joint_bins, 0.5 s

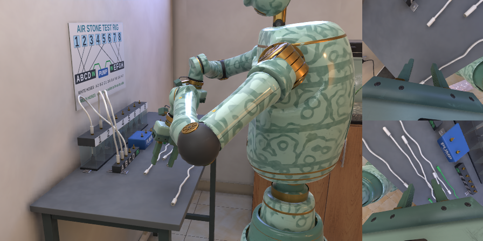R joints 72 44 -72 132 104 -122 58, 406 -153 939, 25 2 -97, 88 -42 21, 45. L joints 57 51 -68 135 86 -121 57, 402 205 889, 32 5 -95, -80 -52 -30, 45. Torso joints 309. Base. Camera 125 1140 1304, 22 -94 -28, -97 -23 0

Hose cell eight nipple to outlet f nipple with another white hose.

150 104 78 118 168 93 145 120 147 146 107 130 181 89 105 125 128 128 128 128
